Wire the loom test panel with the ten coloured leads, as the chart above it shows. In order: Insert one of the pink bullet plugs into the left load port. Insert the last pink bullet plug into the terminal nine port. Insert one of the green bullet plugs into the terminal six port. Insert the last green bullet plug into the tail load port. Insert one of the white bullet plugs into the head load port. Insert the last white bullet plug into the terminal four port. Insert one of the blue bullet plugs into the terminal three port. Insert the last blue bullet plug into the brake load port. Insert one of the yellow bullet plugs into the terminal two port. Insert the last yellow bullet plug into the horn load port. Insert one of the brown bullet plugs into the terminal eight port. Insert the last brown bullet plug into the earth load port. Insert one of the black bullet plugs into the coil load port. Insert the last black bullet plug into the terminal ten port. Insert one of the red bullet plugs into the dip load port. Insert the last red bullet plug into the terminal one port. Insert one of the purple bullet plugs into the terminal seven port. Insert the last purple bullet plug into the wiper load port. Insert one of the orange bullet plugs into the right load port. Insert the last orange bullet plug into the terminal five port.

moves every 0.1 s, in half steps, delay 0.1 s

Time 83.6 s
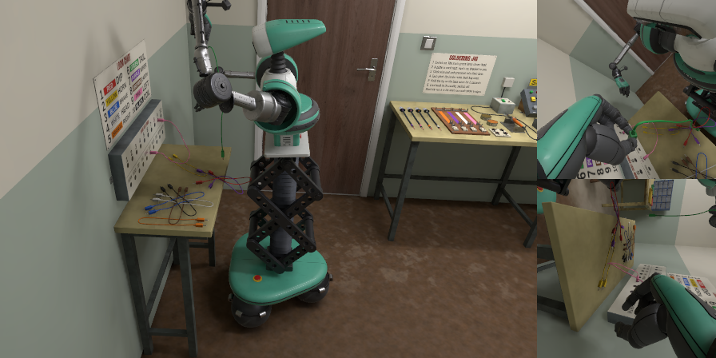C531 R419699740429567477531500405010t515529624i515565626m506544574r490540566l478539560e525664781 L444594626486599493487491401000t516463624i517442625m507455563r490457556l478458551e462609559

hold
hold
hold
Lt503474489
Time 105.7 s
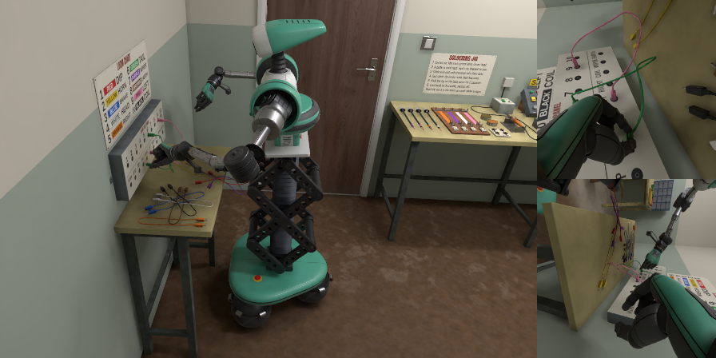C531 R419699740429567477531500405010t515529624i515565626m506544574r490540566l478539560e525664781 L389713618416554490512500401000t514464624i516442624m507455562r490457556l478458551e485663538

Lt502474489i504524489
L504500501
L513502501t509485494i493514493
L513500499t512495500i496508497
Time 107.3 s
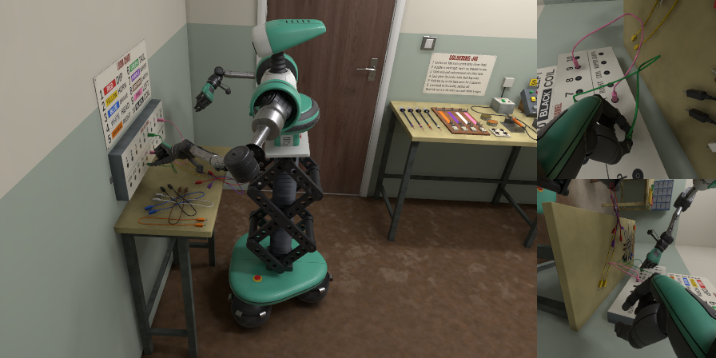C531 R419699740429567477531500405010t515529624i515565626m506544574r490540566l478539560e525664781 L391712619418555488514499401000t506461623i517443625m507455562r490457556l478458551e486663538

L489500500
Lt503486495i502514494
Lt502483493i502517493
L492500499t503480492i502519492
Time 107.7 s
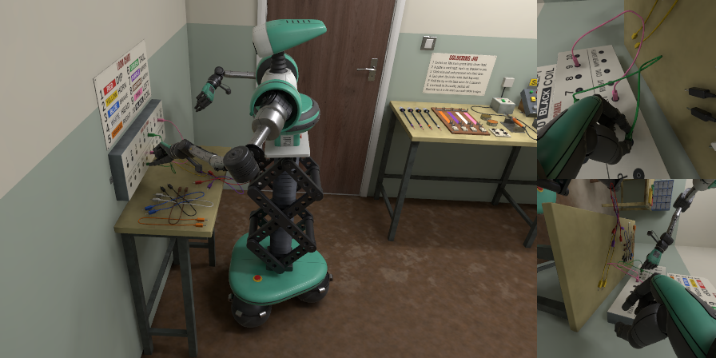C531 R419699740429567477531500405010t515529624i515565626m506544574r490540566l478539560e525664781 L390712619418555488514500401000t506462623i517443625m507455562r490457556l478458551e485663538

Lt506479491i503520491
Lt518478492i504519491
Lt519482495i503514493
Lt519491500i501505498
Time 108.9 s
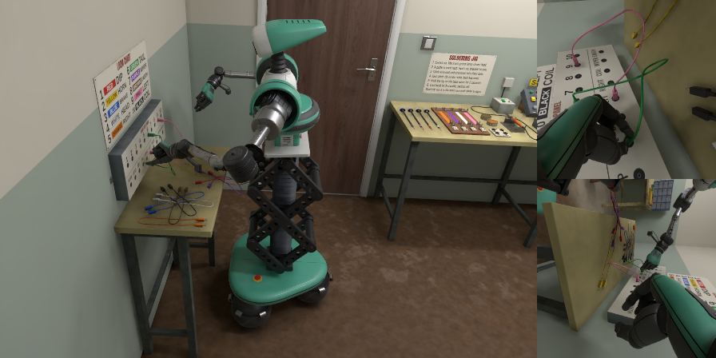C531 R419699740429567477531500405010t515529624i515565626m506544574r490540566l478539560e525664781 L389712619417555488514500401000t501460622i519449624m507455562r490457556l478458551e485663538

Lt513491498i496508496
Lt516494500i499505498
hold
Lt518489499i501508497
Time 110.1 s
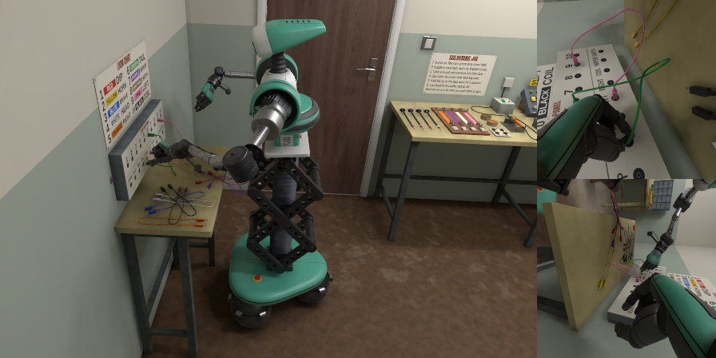C531 R419699740429567477531500405010t515529624i515565626m506544574r490540566l478539560e525664781 L389712619418555488514500401000t498457621i518451623m507455562r490457556l478458551e485663538

Lt518484496i502512494
Lt518481495i502515493
Lt518483495i502513494
Lt516492499i498506497
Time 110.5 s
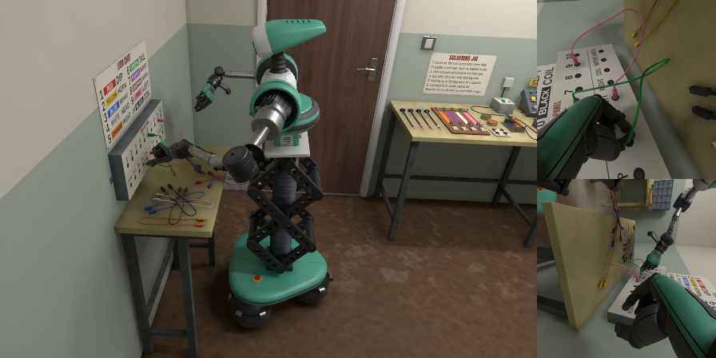C531 R419699740429567477531500405010t515529624i515565626m506544574r490540566l478539560e525664781 L389712618417555488514500401000t499454620i520452623m507455562r490457556l478458551e484663538

Lt517491499i500507497
Lt519491500i501506498
Li501505498
Lt519489499i501507497
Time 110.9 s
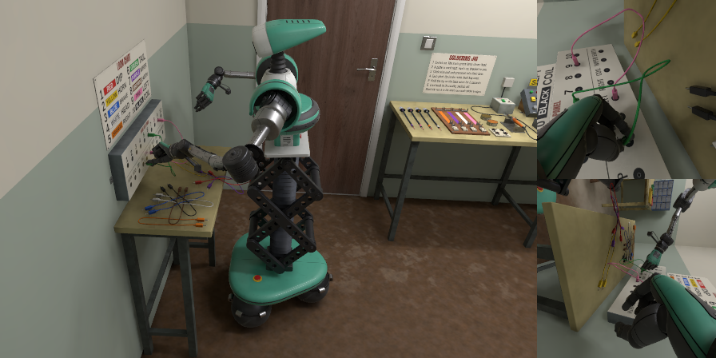C531 R419699740429567477531500405010t515529624i515565626m506544574r490540566l478539560e525664781 L389712619417555488514500401000t497456620i517452623m507455562r490457556l478458551e484663538

Lt519485496i502510495
Lt519481494i502514493
L506500500t518487498i501508496
L519500501t517491500i499506498
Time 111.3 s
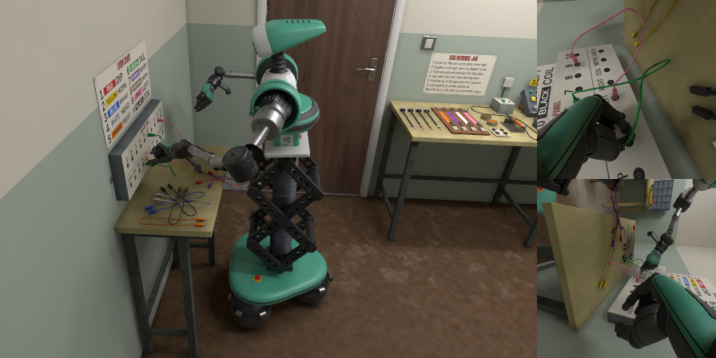C531 R419699740429567477531500405010t515529624i515565626m506544574r490540566l478539560e525664781 L389712618417555488514500401000t499454620i520453623m507455562r490457556l478458551e485663538

L535500498
L549500501500502500500i500507497
L561498513501508498500
L569496526501516496500
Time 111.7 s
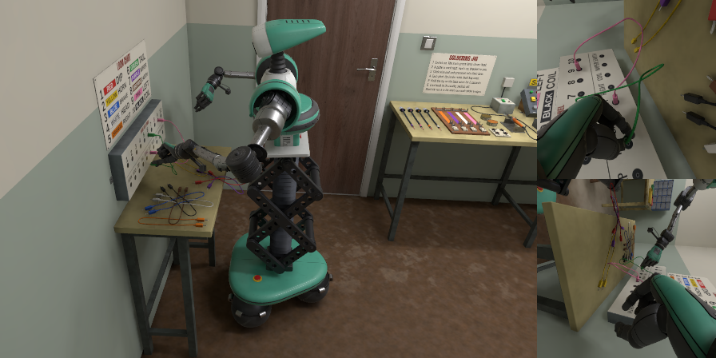C531 R419699740429567477531500405010t515529624i515565626m506544574r490540566l478539560e525664781 L395712619417555488514500401000t498456621i518451624m507455562r490457556l478458551e489662536

L570494540500522496500
L567494549500526496500t518485497i501511495
L563494554500528494500t518487498i501510496
L560494555500530494500t518484496i502513494
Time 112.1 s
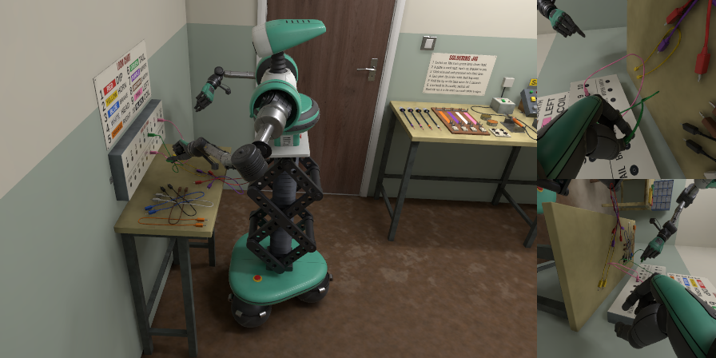C531 R419699740429567477531500405010t515529624i515565626m506544574r490540566l478539560e525664781 L410711627418557501499500400000t498456621i518451624m507455562r490457556l478458551e492659534

L557500558498532493500t518481495i502515493
L553506563498532493500t519479493i503518491
L548514565500530494500t520476492i504519490
L543522568500530496500t519482495i502513494
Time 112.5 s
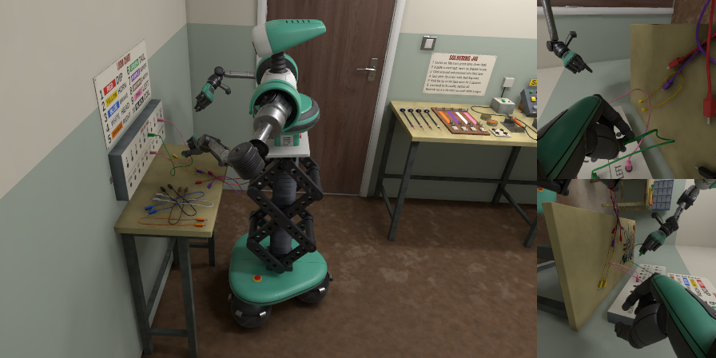C531 R419699740429567477531500405010t515529624i515565626m506544574r490540566l478539560e525664781 L423711640423561518476499403000t497455621i518453623m507455562r490457556l478458551e488658535

L536530567498530495500t519489498i501506497
L530534567498530495500e439512537
L526538568498528495500t518487497i500509495e435510542
L524540567498526495500t519483496i502513494
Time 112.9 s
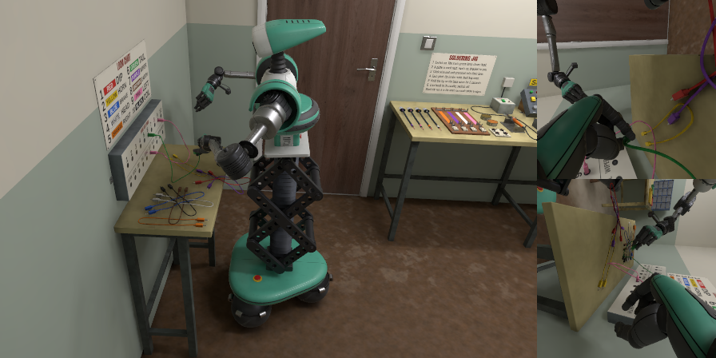C531 R419699740429567477531500405010t515529624i515565626m506544574r490540566l478539560e525664781 L431717655431564534456499410000t497455620i518453623m507455562r490457556l478458551e478662541

L523548562498526495500t520480494i503515492
L522554555498522495500t520477493i503517491
L514552535499514497500t520475491i504519489
L509544516500508500500
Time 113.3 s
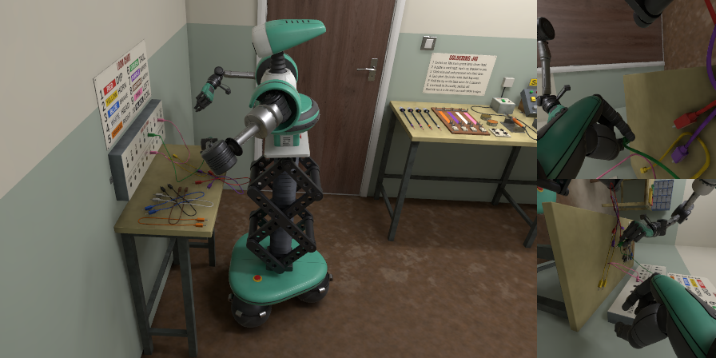C531 R419699740429567477531500405010t515529624i515565626m506544574r490540566l478539560e525664781 L436728669440567545440499420000t497454620i518455623m507455562r490457556l478458551e465665552

L503536503t519482493i502511493
L502528501t511496499i499493504
L500516500t508502502i497488507
hold
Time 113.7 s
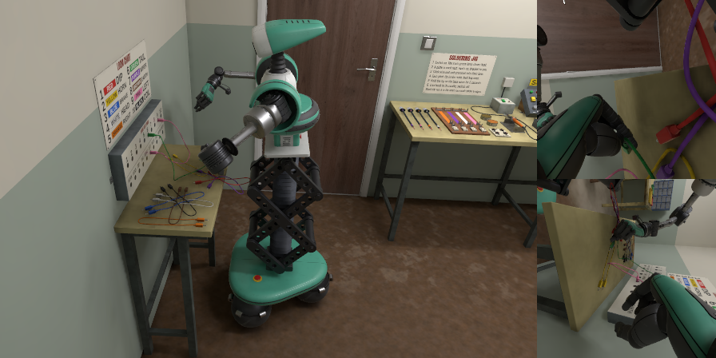C531 R419699740429567477531500405010t515529624i515565626m506544574r490540566l478539560e525664781 L437736672442566547437499422000t508443617i521470614m507453562r490457556l478458551e463667556

hold
Lt508498500i499495503
Lt508495498i499498501
Lt509492497i500501500
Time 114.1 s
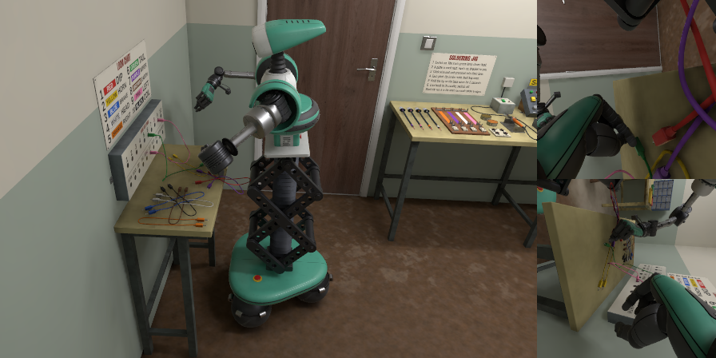C531 R419699740429567477531500405010t515529624i515565626m506544574r490540566l478539560e525664781 L437737672442567547437500422000t508446619i520465618m507453562r490457556l478458551e463667556

L500502500t509489496i500503498
L500506500t510486493i501505496
L500506500t509488494i501503497
Lt508497498i500494503m500500498r500499498l500499498
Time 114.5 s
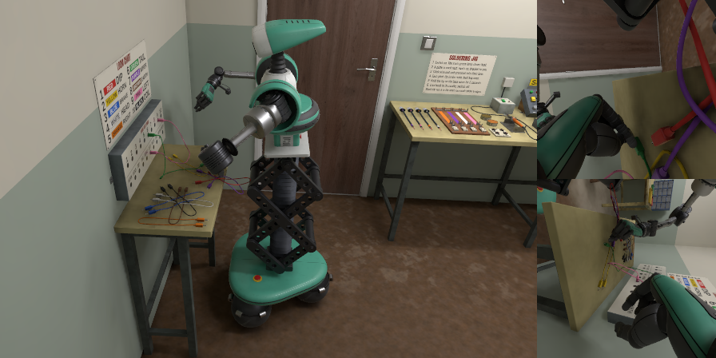C531 R419699740429567477531500405010t515529624i515565626m506544574r490540566l478539560e525664781 L437737672442567547437499422000t508444618i520468616m507453562r490457556l478458551e463668556

Lt507506503i498486508m500499498
Lt505512505i498481510m500500499
L500494500t505514505i499481508m500501501r500500501l500501501
L500486500t504519505i498479505m500502504r500502506l502503504
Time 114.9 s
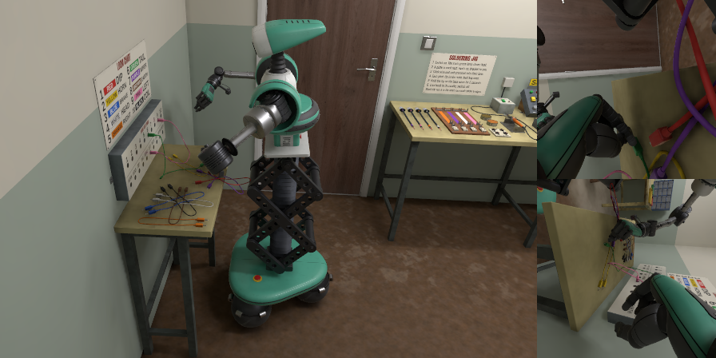C531 R419699740429567477531500405010t515529624i515565626m506544574r490540566l478539560e525664781 L437738672442567547437499422000t508447619i519461620m507452561r490456554l478457549e463668556

L500476500t504523504i498477504m500505510r500503510l501503506
L500472500t505521504i499478504m500504509r500502507l501503509
L500478500i499489501m499501508l500501507
Li499497500m499499505r500500502
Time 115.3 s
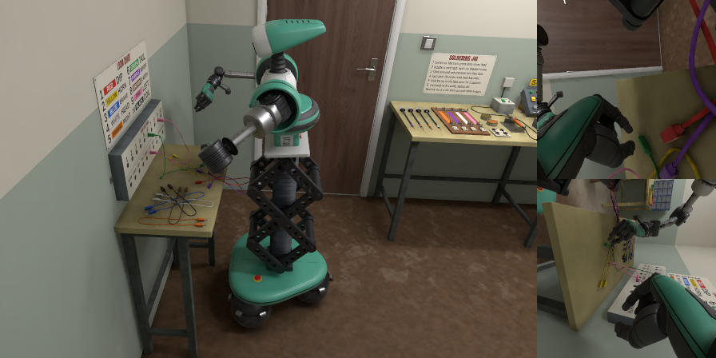C531 R419699740429567477531500405010t515529624i515565626m506544574r490540566l478539560e525664781 L437733672442567547437499422007t512469624i517437626m507457570r490459562l479461555e463666555

Lt501501500r500500502
Lt501499500i499501500r500500502
Lr500500502
L503492503499506497500
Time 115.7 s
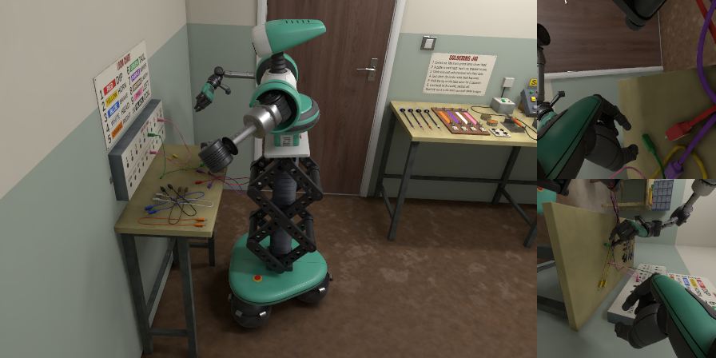C531 R419699740429567477531500405010t515529624i515565626m506544574r490540566l478539560e525664781 L437732672442567547437499422012t514472624i516434626m506456574r490459565l478461559e463666555

L498486499497512497500i499500499
L489490494493514495500e472456513
L489496496492518493500i499500500e497500503
L496496499493524491500e502518505
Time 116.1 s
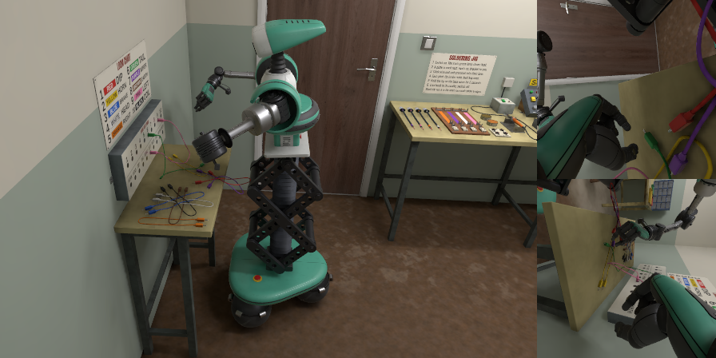C531 R419699740429567477531500405010t515529624i515565626m506544574r490540566l478539560e525665781 L436731671448570549431499428011t514472624i516434625m506456575r490459566l478461559e457658557

L496494499491528490500
L496494500490532492500
L493496502490534492500t501499500
L491498501492534493500t501498500i500504500
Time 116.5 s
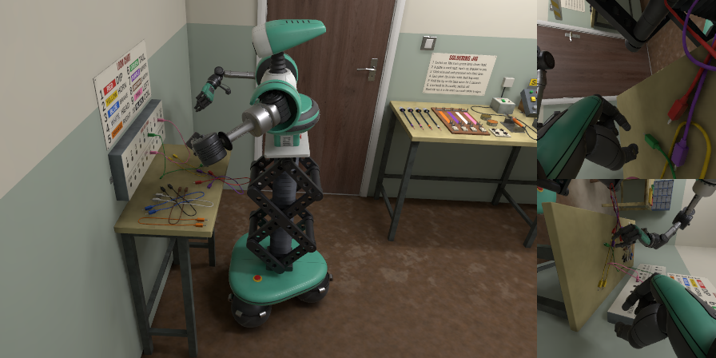C531 R419699740429567477531500405010t515529624i515565626m506544574r490540566l478539560e525665781 L436730671463576554417499445012t514472624i515434626m506456575r490459566l478461559e457661559

L489498500493538495500t501496500i500506500
L488498498494542498500t500496500i500506500e475500542
L488498498496548499500i500506500e473500549
L487500499500552500500t500497500e472504556
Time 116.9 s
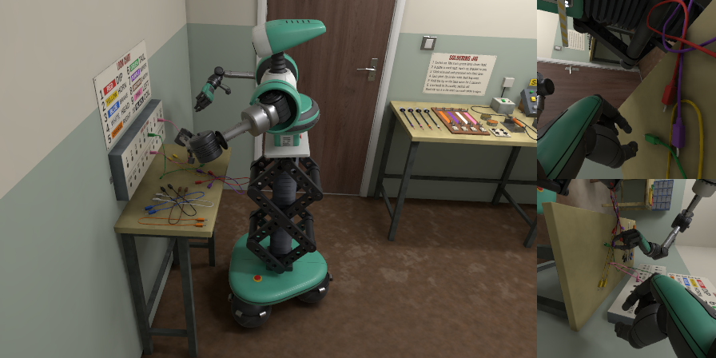C531 R419699740429567477531500405010t515529624i515565626m506544574r490540566l478539560e525664781 L434730671482579558404500471005t515468624i515440626m506456575r490459566l478461559e453663567

L487502499506554500500t500497500e476510557
L486500497511554500500t500496500e481510557
L488504498511548500500t500496500e485510556
L490508498511540500500t500499500i500504499e489510551
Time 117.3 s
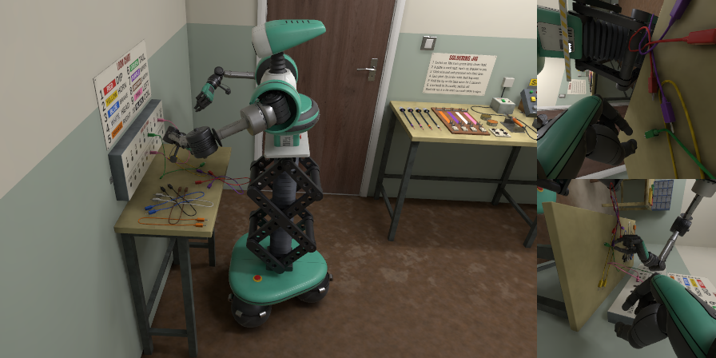C531 R419699740429567477531500405010t515529624i515565626m506544574r490540566l478539560e525665781 L433730671507576565401500511000t515464624i516443626m506456575r490459566l478461559e448664578

L494512500509526499500t501492497i502510496m500500498r500500498l501500499e493510540
L494516500504514500500t500503500i500496500m501500500r500501500l501500500
L496518499503508499500t500509501i499488501
L494516500i498487501m500500501r500500501l500500501
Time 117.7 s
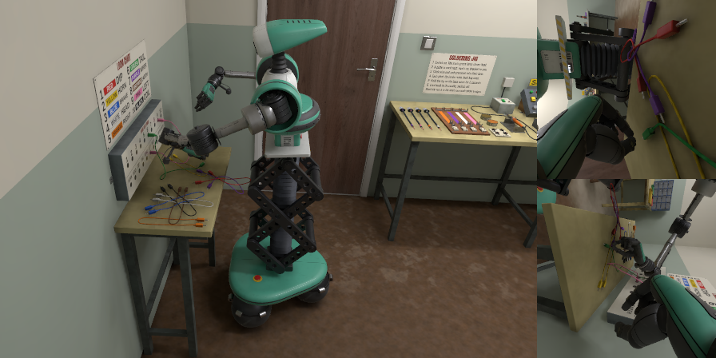C531 R420699740429567477531500405010t515529624i515565626m506544574r490540566l478539560e525664781 L433732671519572567404500528000t515462623i517445625m506456574r490460565l479461559e446666587

hold
hold
hold
hold
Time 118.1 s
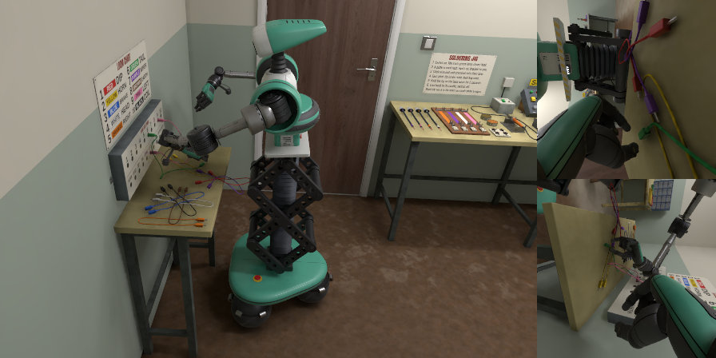C531 R419699740429567477531500405010t515529624i515565626m506544574r490540566l478539560e525664781 L432734671520572567404500529010t515471625i515435625m506456575r490460566l479461560e447668589

hold
L498500499
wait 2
L496504499
L495510496
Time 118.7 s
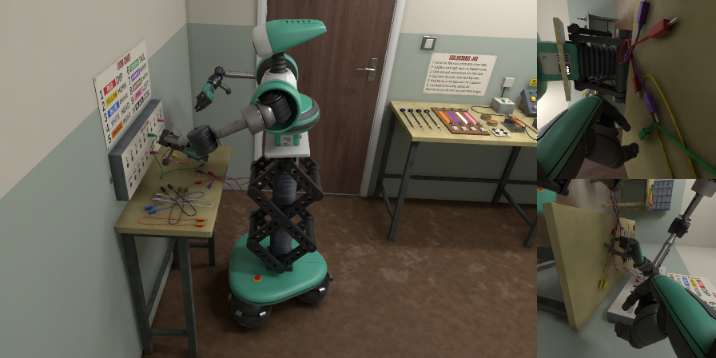C531 R419699740429567477531500405010t515529624i515565626m506544574r490540566l478539560e525664781 L432734671520572567404500529010t515471625i515435625m506456575r490460566l479461560e447668588

L495512496
L495512496
L497512497
L497512497
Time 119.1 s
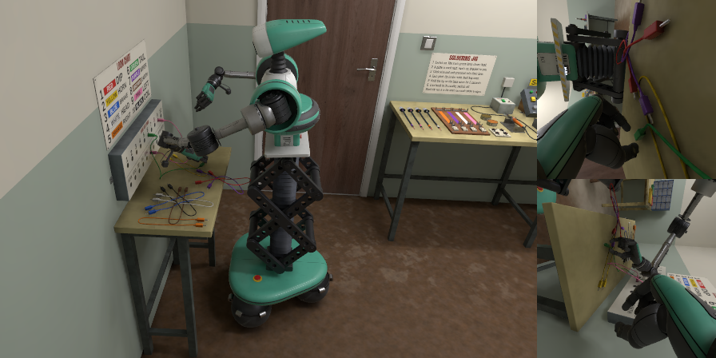C531 R419699740429567477531500405010t515529624i515565626m506544574r490540566l478539560e525664781 L431736671520572567404500529010t515471625i515435625m506456575r490460566l479461560e447668589

L499510497
L501510498
L500512500
L500512500
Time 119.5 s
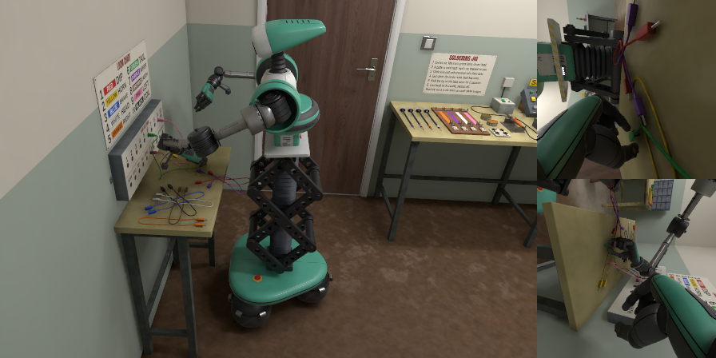C531 R419699740429567477531500405010t515529624i515565626m506544574r490540566l478539560e525664781 L431738670520572567404500529010t515471625i515435625m506456575r490460566l479461560e447670590

L500510500
L500498500
L502498501
hold
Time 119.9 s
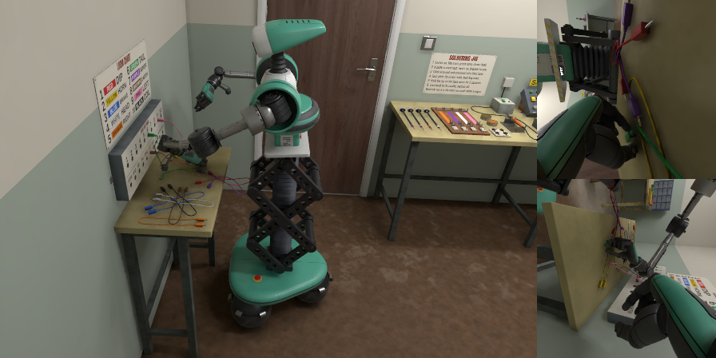C531 R419699740429567477531500405010t515529624i515565626m506544574r490540566l478539560e525664781 L431740670520571567404500529010t514471625i515435625m506456575r490460566l479461560e447670590

hold
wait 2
L500500500497498501500
Lt500496500i500501501
L500500500t500494500i500503501
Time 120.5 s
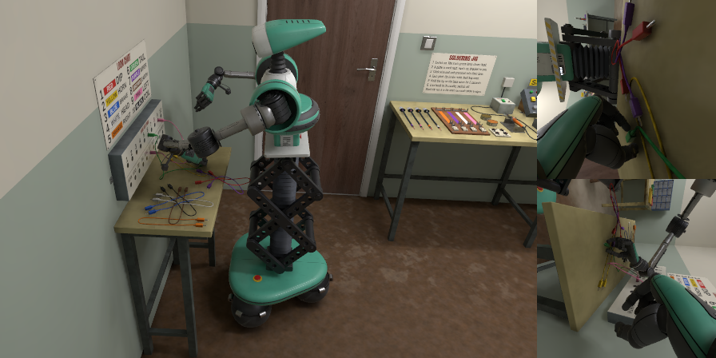C531 R419699740429567477531500405010t515529624i515565626m506544574r490540566l478539560e525664781 L431740670520572566404500528010t515471625i515435625m506456575r490460566l479461560e447670590

Lt500494500i500504500
Lt500494500i501507500
Lt500495499i501508499
Lt500495500i501508500
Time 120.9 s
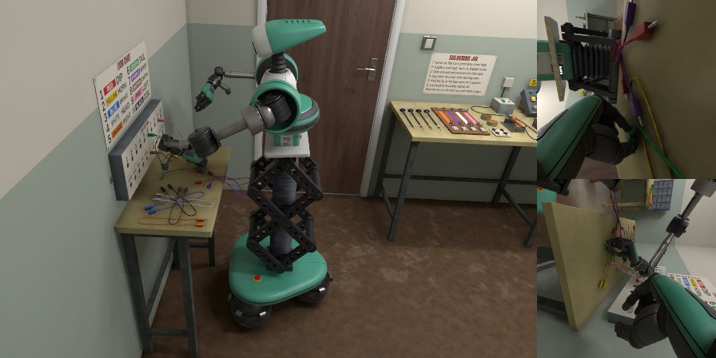C531 R419699740429567477531500405010t515529624i515565626m506544574r490540566l478539560e525664781 L431739670519572566404500528003t515465625i515438626m506456574r490460566l479461560e447670590

Lt501495498i502508497
Lt502484494i503518493m500500497r500500498l500500498
Lt503474488i505527487r500500497
Lt503472487i505529486m500500497l501500497
